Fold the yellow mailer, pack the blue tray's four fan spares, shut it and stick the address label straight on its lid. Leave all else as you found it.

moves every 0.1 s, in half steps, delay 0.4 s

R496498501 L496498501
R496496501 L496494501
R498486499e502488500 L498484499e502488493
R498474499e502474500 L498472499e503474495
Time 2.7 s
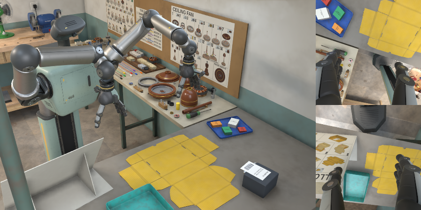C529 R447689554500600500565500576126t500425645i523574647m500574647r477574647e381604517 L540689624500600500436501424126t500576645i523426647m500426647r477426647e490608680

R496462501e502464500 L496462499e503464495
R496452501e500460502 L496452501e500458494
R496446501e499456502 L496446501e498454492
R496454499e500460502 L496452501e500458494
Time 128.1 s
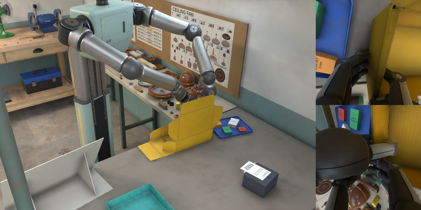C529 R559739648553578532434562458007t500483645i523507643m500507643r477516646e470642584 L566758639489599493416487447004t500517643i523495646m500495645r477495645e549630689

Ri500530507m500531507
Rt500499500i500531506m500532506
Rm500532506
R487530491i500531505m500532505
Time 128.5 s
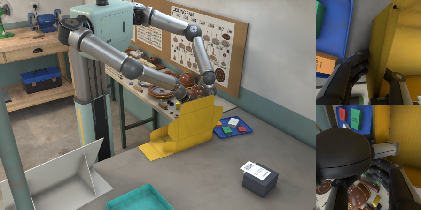C529 R559738648553578532434562458010t500483645i523511645m500510644r477516646e470642584 L566758639489599493416487447005t500517644i523495646m500495645r477495645e549630689

R485534489i500532505m500533505
R485538489i500532505m500534505
Rt500499501i500533505
Ri500534505m500535505
Rm500536505
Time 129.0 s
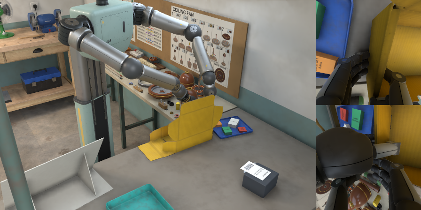C529 R560738648553578532434562458012t500483644i523513646m500513646r477516646e470642584 L566758639489599493416487447005t500517644i523495646m500495645r477495645e549630689

Ri500535505
Ri500536505m500537505
Rm500538505
Ri500537504m500539505
hold
Rt500501500i500538504m500540505
Ri500538504
R485534489i500538504m500540504
R490520492i500539504m500541504
R492508494t500500499
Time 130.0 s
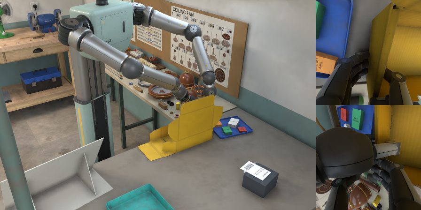C529 R560738648554578532435563458014t500482645i523514646m500513646r477516646e470642584 L566758639489599493416487447005t500517644i523495646m500495645r477495645e549630689

R490500492
R487498491i500529501m500531501
R485506489t500499500i500521500m500523500
R482514488i500514500m500516500 Lt500480491m500506497r500505498
R481528488i500509500m500511500
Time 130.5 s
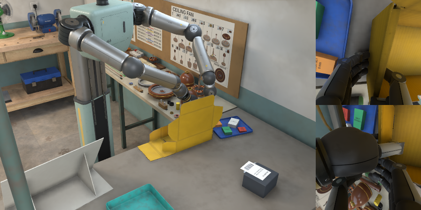C529 R561735649553578532434562457025t500483645i523526649m500526649r477516646e471640584 L565758638488599493416486447004t500518644i523496645m500496645r477495645e549630689

R481538488i500507500m500508500
R480544487i500506501m500507501
R482546488i500507501m500509501
R485542489i500510502m500511502
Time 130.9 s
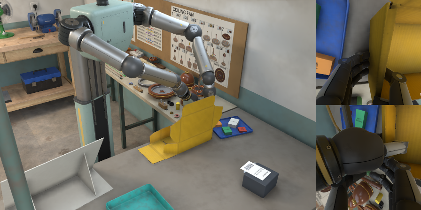C529 R560734648553578533434562458032t500482645i523532650m500532650r477516646e470640583 L565758638488599492416486447005t500519644i523496645m500497645r477497645e549630689

R487538491t500501500i500513503m500515504
Ri500516505
R492530494
Rm500521506
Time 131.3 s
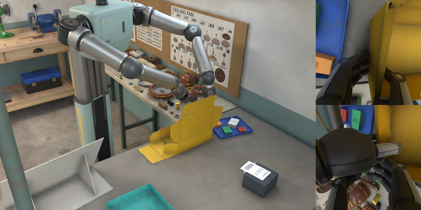C529 R558737647553579532434562457017t500482645i523516646m500516646r477516646e470641583 L565758638489599493416486447005t500519644i523496646m500496645r477497645e548630689

Rt500500501i500521506m500523507 Lt500480490r500503498
Ri500522506m500524507
Ri500523506m500525507
R495522495t500498500i500527506m500529506r500502500e502506508 Lt500486494i500505498m500503499r500502499
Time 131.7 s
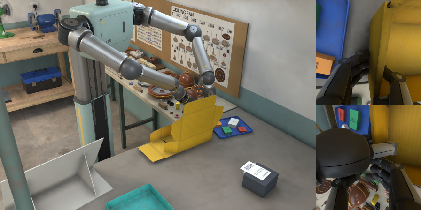C529 R558739647553579532434562458011t500482645i523511645m500511644r477516646e470642583 L565758638488599493416486447005t500519644i523496645m500496645r477497645e548630689

R507504494t500494500i500532505m500534505r500506500 Lt500497499i500501500m500501500r500501500
R511484493t500489499i500535503m500537503r500509500 Lt500501500i500499500m500499500r500499500
R496470484t500484499i500536500m500538500r500511500
R467462467499504504500t500481499i500533496m500535496r500512500 Lt500499499i500498500m500498500r500498500
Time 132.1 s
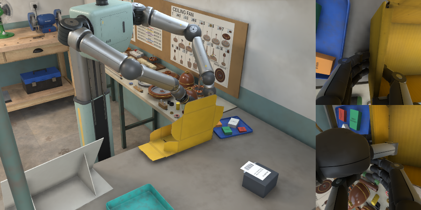C529 R558738647553578532434562458012t500482646i523512645m500512646r477516646e470641583 L565758638488599493416486447005t500519644i523496645m500496645r477497644e549630689

R430464437494512516500t500479498m500526495r500512500 Lt500498499
R408468416490520525500t500480498i500498498m500497498r500512500 L495494503t500502499i500496500m500496500r500496500
R399474410487522530500t500483498i500489500m500488500r500512500 L493490504t500507500i500489500m500489501r500489501
R398476415486522533500t500492500i500491501m500489501r500512500 L495478505t500512500i500485500m500484501r500484501
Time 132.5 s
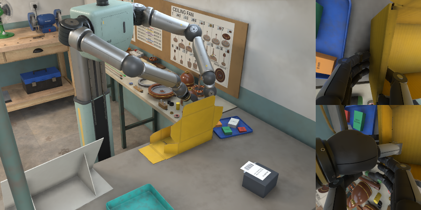C529 R558733646551580532433560457055t500471645i523543649m500544649r477526647e470636578 L566758638488599493416486447009t500522645i523495646m500496645r477496644e549630689

R402478414486522533500t500495501i500500501m500499500r500512500e482454463 L495456514t500509501i500485501m500484502r500483502
R403482411488526532500t500495502i500506500m500506500r500512500 L492434518t500504500m500489501
R403494409491532529500t500493501i500509500m500509500r500512500 L488416518i500494501
R402504407496538526500t500490501i500511500m500511500r500512500 L479422514502492500500t500498500
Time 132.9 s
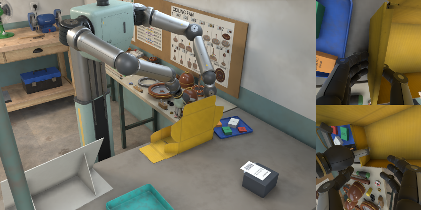C529 R539727628539590518417543464081t500451643i523548646m500549646r477540647e464626564 L565756639488599493416486447018t500525644i523488646m500489645r477490645e550628691

R401506403498542525500t500489500i500512500m500511500r500512500 L466452503504460499500t500497500
R401508401498542525500t500490500i500512499m500511500r500512499 L453482493508430500500t500497500
R404510405498540525500t500487500i500510500m500509501r500510500 L448494491508420500500t500497500
R417510418498536523500t500488500i500510500m500508501r500510500 L450494490508420498500
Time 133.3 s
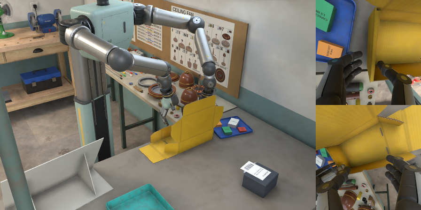C529 R521725611523597506406524477089t500445645i523552647m500552646r477552647e459621557 L564744642488599492416486447037t500531645i523476647m500476647r477476646e553619698

R452504457499520513500t500492500i500508500m500506500r500508500 L449494492510418498500
R485500489499506504500m500506500 L449496492508418500500
Rt500498500m500504499 L450504492508418500500
Rt500498500 L450510492508418498500e493526471
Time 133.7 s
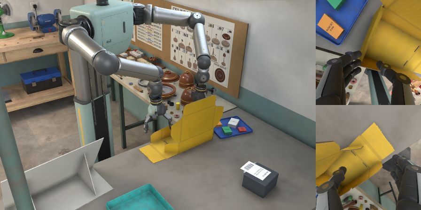C529 R497728587504600500401504512118t500431645i523568647m500567647r477568647e444621545 L554737641494600493453490412035t500528645i523475647m500475647r477476647e553618705

L450512490508418498500
L457508492508428498500
L474504496504460499500
R498498500 L489500499502488500500
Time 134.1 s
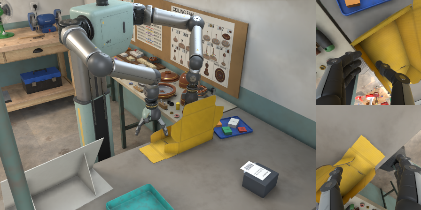C529 R494728584500600500402500517126t500425645i523574646m500574647r477574646e443621544 L544737639498600496514497401034t500527645i523475647m500475647r477476647e552624701

hold
hold
L500500502
R498500499 Li500501500m500501500r500501500
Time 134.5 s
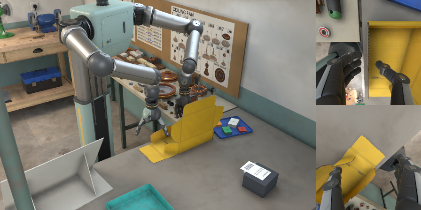C529 R494728583500600500401500517126t500424645i523574646m500574646r477574647e443621544 L537739637500600500552500415034t500527645i523475647m500475647r477476647e551627698

R494512483501510504500e500502500 L499514502t500496500i500505500m500504500r500504500
R490528459502526508500 L496536501i500506500m500505500r500505500
R492540446502530510500 L496546501t500495500i500506500m500505500r500505500
R493546450504528509500 L498542500t500496500i500506500m500505500r500505500
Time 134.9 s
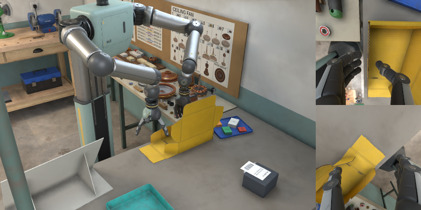C529 R494728583500600500401500517126t500424645i523574646m500574646r477574647e443621544 L537739637500600500552500415034t500527645i523475647m500475647r477476647e551627698

R501554465501518506500 L498528500t500496500i500506500m500505500r500505500
R509562479 Lt500496500i500506500m500505500r500505500
R516566490500500500500 L499500502t500496500i500506500m500505500r500505500
R516566492 L499500504t500496500i500506500m500505500r500505500
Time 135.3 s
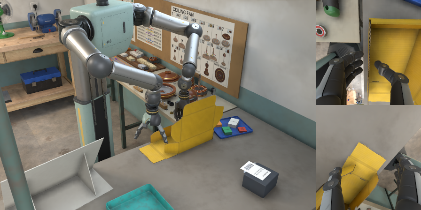C529 R493735575494600502406494534126t500424645i523574646m500574646r477574647e442625544 L536747638500600500552500415025t500523645i523481647m500480647r477480647e550633696

R511544495 L499500502t500496500i500506500m500505500r500505500
R503516497 Lt500496500i500506500m500505500r500505500
Lt500496500i500506499m500505500r500505500
Lt500496500i500501499m500506500r500505500
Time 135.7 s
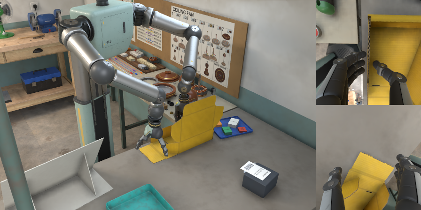C529 R495749570492600503408491539126t500424645i523574646m500574646r477574647e446634549 L536749637500600500552500415015t500519645i523488647m500486647r477486647e549634696

Lt500496500m500505500r500505500
Lt500499500i500501500m500501500r500501500
R499500502 Lt500492497i500507498m500504498r500504498
Lt500485492i500511496m500508496r500507496
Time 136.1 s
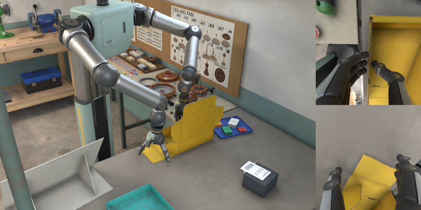C529 R496753569492600503408491539126t500424645i523574646m500574646r477574647e446635550 L536750638500600500552500415006t500515645i523493647m500491647r477492647e549634696

Lt500480489i500513494m500510494r500509495
hold
Lt500481490i500512495m500510495r500509496
R498498500 Lm500510496
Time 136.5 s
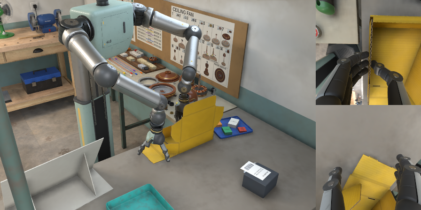C529 R497753569492600503408492539126t500424645i523574646m500574646r477574647e446635550 L536750638500600500552500415000t500512645i523494647m500495646r477495646e549634696

R499500504500498500500
R499506521500494500500 L498502500
R496510542500488500500 L498504500
R493510568500484500500 L499504502
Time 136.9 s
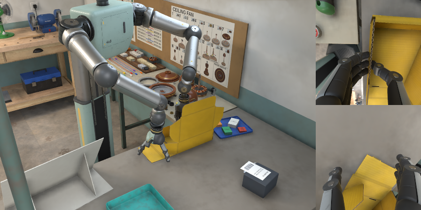C529 R497753569492600503408492539126t500424645i523574646m500574646r477574647e446635550 L537750638500600500552500415000t500511644i523495646m500495645r477496645e549634696

R491506577500480500500 L499506502
R494502566500472500500
R505500550500466500500
R522498538500464500500e542492537
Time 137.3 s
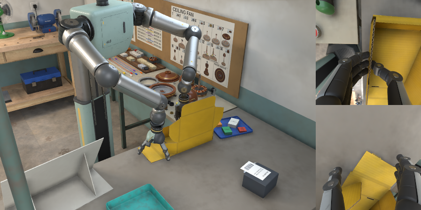C529 R496755576492600503406491533126t500424645i523574646m500574646r477574647e449637553 L536750637500600500552500415000t500511644i523495646m500496646r477496645e549634696

R538498529500468500500
R550498526500480500500
R555498523
R558498516500508500500
